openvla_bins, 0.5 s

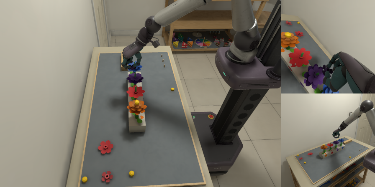R -47 -132 981, -2 70 72, -93 25 -27, 5, tips 18 32 107, 18 60 108, 6 44 67, -10 41 60, -21 40 54. Base. Camera 819, 2 -70 -72

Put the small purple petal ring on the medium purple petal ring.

127 130 129 128 128 128 0 128 128 128 128 128 128 128 128 128 128 128 128 128 128 128 128 128 128
